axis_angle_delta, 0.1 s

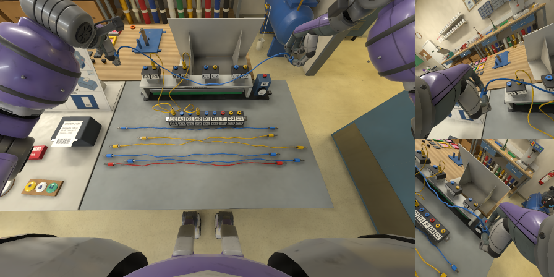R 538 -269 269, -14 3 -99, 96 26 -13, 2, tips 17 35 106, 18 59 107, 6 45 63, -10 43 56. L 560 300 269, 21 4 -98, -87 -46 -20, 3, tips 18 -34 106, 18 -58 108, 7 -45 63, -11 -43 56. Base. Head 0 63. Camera 119 0 559, 45 0 -89, 0 -100 0

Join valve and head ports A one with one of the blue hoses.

right position: 1.7 5.9 -1.5; rotation: 0.95 0.19 0.26 9.4; gripper: 0.0; thumb: 0.1 1.2 -0.6; index: 0.2 -1.0 -0.5; middle: 0.0 0.0 0.0; ring: 0.0 -0.1 0.0
left position: 3.7 -0.1 -0.6; rotation: -0.79 -0.44 0.43 10.8; gripper: 0.0; thumb: 0.1 -1.1 -0.5; index: 0.2 0.9 -0.5; middle: 0.0 0.1 0.0; ring: 0.0 0.0 0.1
base: 0.0 0.0 0.0
head: 0.1 -0.2
